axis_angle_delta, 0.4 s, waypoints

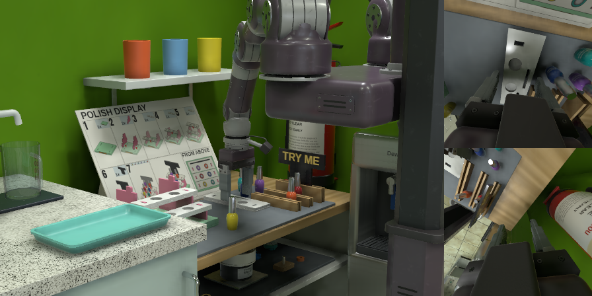R 418 -387 218, 0 0 -100, 71 -70 0, 53. L 463 -126 36, 0 0 -100, 0 -100 0, 77. Base. Camera -646 1193 493, 65 -74 -19, -75 -66 0

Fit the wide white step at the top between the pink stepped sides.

right position: 0.0 0.0 0.0
left position: 0.0 0.0 -1.5; rotation: -0.46 -0.43 -0.77 0.6
base: 0.1 0.0 0.0
